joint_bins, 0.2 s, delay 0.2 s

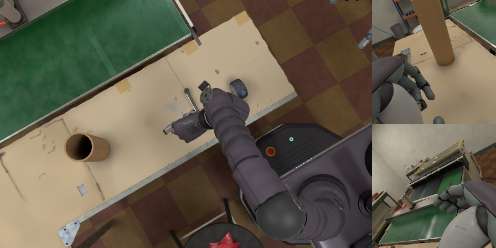R joints -44 -15 -30 117 47 29 0, 484 -65 475, 3 95 -31, 100 -4 0, 114, tips 15 -24 137, 21 109 141, 4 109 141, -13 110 136, -28 111 118. L joints 16 17 7 114 97 -60 -38, 515 400 147, 28 9 -96, 7 -99 -8, 14, tips 15 -20 122, 16 -63 123, 6 -35 80, -9 -32 71, -22 -32 63. Torso joints 524. Camera 396 454 1420, 7 -5 -100, -50 -86 1

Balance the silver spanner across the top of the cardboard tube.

128 128 128 128 128 128 128 255 128 128 128 128 128 128 128 128 128 128 128 128 128 128 128 127 142 135 125 127 122 131 30 128 128 128 128 128 128 128 128 129 128 128 128 128 128 128 128
